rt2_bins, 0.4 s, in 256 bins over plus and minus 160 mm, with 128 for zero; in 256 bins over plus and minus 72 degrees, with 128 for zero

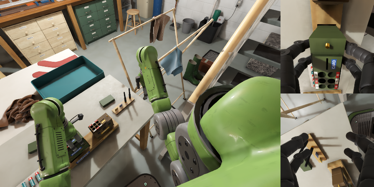R 496 -328 1019, 1 2 -100, -98 18 0, 72, tips 18 -43 147, 18 44 147, -18 44 146, -18 -44 146. L 451 111 974, -9 4 -100, -97 -24 8, 47, tips 18 31 146, 18 -32 146, -18 -32 146, -18 32 146. Base. Camera 97 -42 1622, 52 -34 -79, -54 -84 0

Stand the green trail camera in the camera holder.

0 128 128 128 128 128 128 111 128 128 128 128 128 128 128 128 128 128 128 128 131 127 123 128 128 128 190 128 128 128 128 128 128 128 128 128 128 128 128 128 128 128
